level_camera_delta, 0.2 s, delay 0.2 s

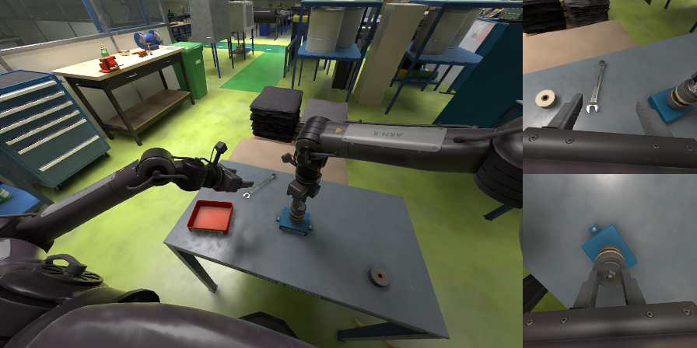R 132 501 351, 0 100 0, 72 0 69, 32. L -70 449 419, 50 65 57, 75 0 -67, 76. Base. Camera 646, 0 72 70, 100 0 0

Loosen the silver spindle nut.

R500500500500500500468 L500500500 B500500500
